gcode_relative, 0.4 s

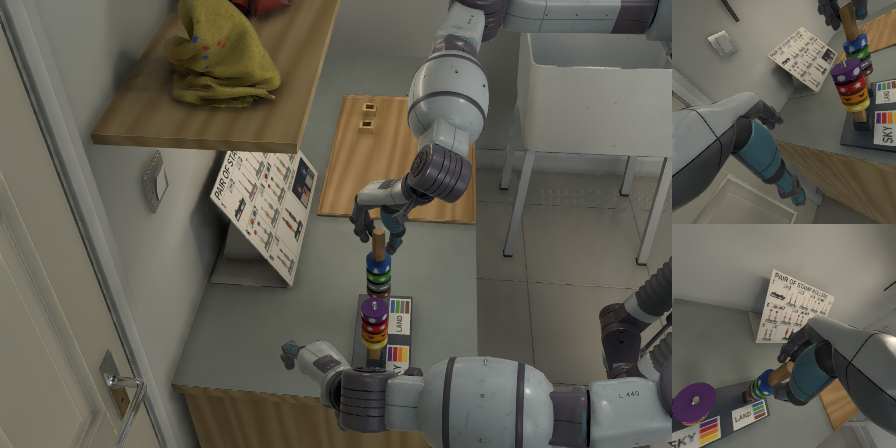R 683 194 243, 1 -3 -100, 78 -62 3, 37, tips 21 29 153, 33 87 154, 9 87 155. L 765 486 145, 17 -18 -97, -67 70 -25, 119, tips 22 14 152, 30 -130 154, 6 -130 154. Base. Camera 601 1229 1225, 12 -73 -67, -99 -12 -4

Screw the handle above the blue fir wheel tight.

T1 G91 G1 X-0.1 Y-0.4 Z-0.4 A2.7 B3.4 C37.6 S37.4
